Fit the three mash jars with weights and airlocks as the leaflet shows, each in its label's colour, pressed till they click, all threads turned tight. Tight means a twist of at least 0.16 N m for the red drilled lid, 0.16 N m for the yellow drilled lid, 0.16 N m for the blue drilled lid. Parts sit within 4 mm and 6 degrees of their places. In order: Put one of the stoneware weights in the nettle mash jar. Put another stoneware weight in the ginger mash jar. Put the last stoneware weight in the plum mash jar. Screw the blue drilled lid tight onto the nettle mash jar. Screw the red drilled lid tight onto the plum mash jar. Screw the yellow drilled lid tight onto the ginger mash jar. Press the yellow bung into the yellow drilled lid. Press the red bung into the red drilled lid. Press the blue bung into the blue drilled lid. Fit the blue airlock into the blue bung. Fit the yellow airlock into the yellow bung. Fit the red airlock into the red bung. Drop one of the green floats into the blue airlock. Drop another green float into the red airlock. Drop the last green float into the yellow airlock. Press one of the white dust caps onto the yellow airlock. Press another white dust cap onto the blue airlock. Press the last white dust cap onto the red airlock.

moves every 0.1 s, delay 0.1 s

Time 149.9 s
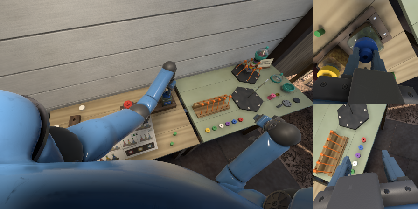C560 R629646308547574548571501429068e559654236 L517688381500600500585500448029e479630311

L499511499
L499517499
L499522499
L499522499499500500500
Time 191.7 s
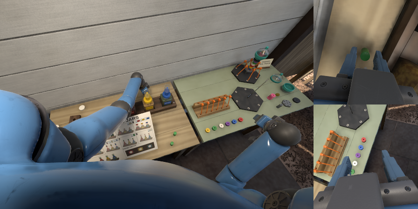C560 R629646308547574548571501429068e559654236 L479715398522597511548500412039e457631317

L500500500500500500478
hold
hold
hold
hold
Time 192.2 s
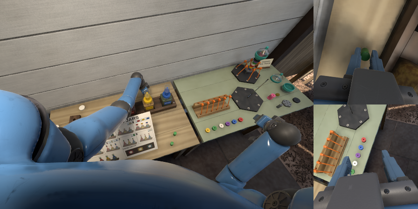C560 R629646308547574548571501429068e559654236 L479715398522597511548500412021e457631317

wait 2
L500498500500500500495
L500496500
L500492500
L501486500
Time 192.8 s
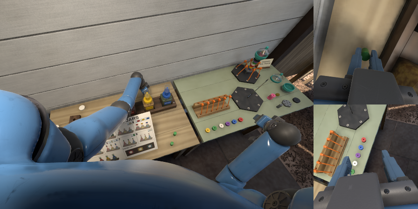C560 R629646308547574548571501429068e559654236 L479714398522597511548500412020e457631316

L505475498500498500500
L509465496500496500500
L516457495500493500500
L523451493500490500500
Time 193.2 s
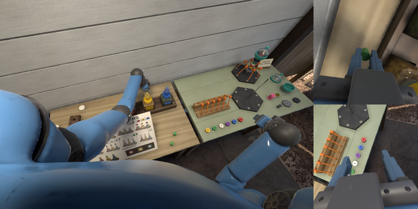C560 R629646308547574548571501429068e559654236 L481704397521597513551500414020e458635312

L525449491499489500500
L525450490499489500500
L526450490500489500500
L526451489500488500500
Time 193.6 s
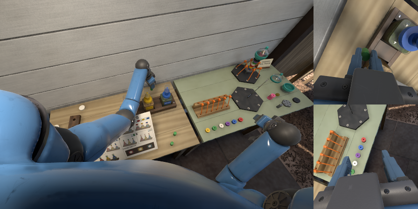C560 R629646308547574548571501429068e559654236 L492682394519597516564500423020e462637308

L528452488499488500500
L531455486499488500500
L533465485500488500500
L533477485500489500500
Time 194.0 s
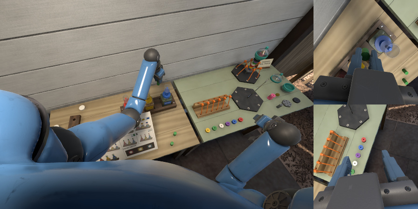C560 R629646308547574548571501429068e559654236 L504661388516597519577500436020e469635308

L528488487499491500500
L520497490500494500500
L511500495500497500500
hold
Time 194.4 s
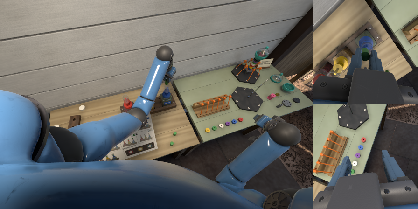C560 R629646308546574548571501429068e559654236 L516654382512597521585500448020e476634307

hold
L499500500
L500501500
L500506499
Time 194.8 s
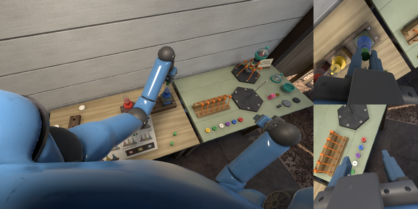C560 R629646308547574548571501429068e559654236 L517654382512597521586500448020e476634307

L500512499
L499515499
L499517500501500499500
L499515500
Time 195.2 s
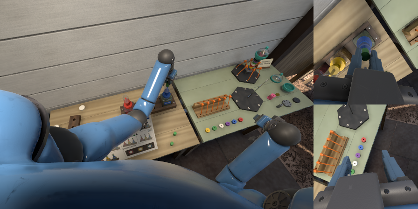C560 R629646308546574548571501429068e559654236 L517659382512597521586500448020e475635306

L500512500
L500509500
L500506500
hold
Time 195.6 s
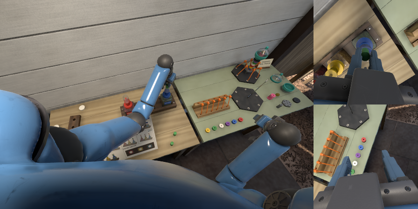C560 R629646308547574548571501429068e559654236 L517665382513597521586500448020e474637304

hold
hold
L500500499500500500518
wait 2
L500499500
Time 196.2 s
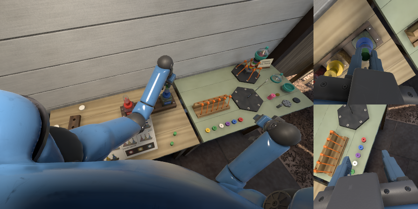C560 R629646308547574548571501429068e559654236 L517666382513597521586500448033e474637303

hold
hold
L500497500
L501491500
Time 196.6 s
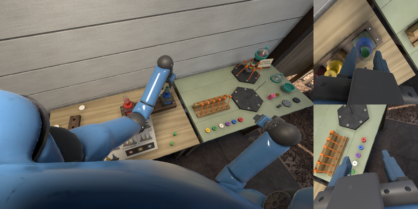C560 R629646308547574548571501429068e559654236 L517665382513597521586500448038e474637303

L508490497501501500500
L520493492503503499500
L530497488504505497500
L538500485505506496500
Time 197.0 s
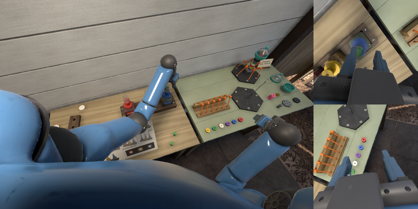C560 R629646308547574548571501429068e559654236 L523662380515596524584500446038e476637303

L540502485505506496500
L536504486505505496500
L529504488504504497500
L521502491503503498500
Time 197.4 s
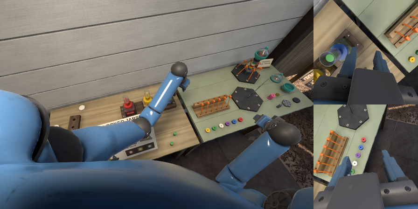C560 R629646308547574548571501429068e559654236 L539663373522593529579500439038e480638298

L513501495502502498500
hold
hold
hold
B499501500
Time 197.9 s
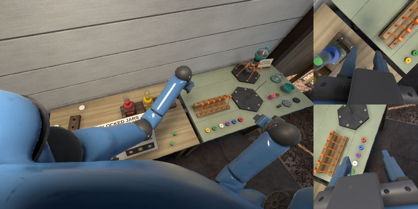C560 R629646308547574548571501429068e559654236 L544664371525592531578500437038e482638296

B493507499
B484515499
B476522499
B471528499
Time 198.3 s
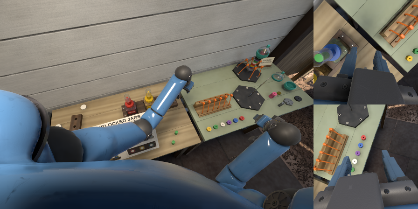C560 R628647308546575548571502429068e558653235 L543665371525592530578500437038e481638295

L495496496 B467532498
B464535498
B464534498
B467532498
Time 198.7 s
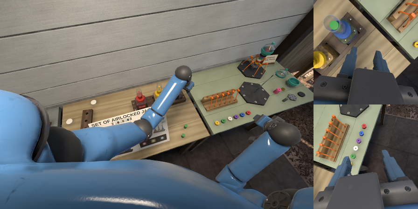C560 R629646308547574548571501429068e560654236 L545664372525592531578500437038e483638296

B471529498
B475524498
B481518499
B489510500
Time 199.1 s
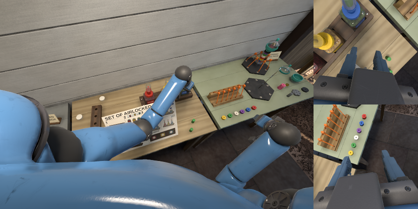C560 R629646308547574548571501429068e561654237 L545664372525592531578500437038e484638297

hold
hold
L507507500 B500500500
L509512495500501500500
